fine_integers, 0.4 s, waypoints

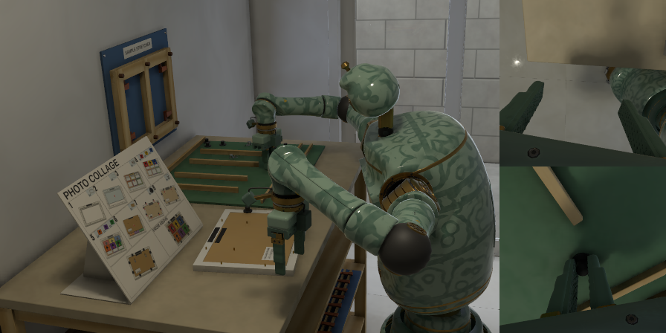R 473 -497 26, 0 0 -100, -56 -83 1, 13. L 401 363 131, 1 0 -100, -42 -91 0, 86. Base. Camera 384 1579 791, 7 -94 -35, -100 -5 -6
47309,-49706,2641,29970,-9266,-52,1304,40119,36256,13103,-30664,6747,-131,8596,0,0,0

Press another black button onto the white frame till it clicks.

46566,-44971,7755,30521,-7326,-18,0,40116,36260,13113,-30664,6747,-135,8596,-5,0,-3
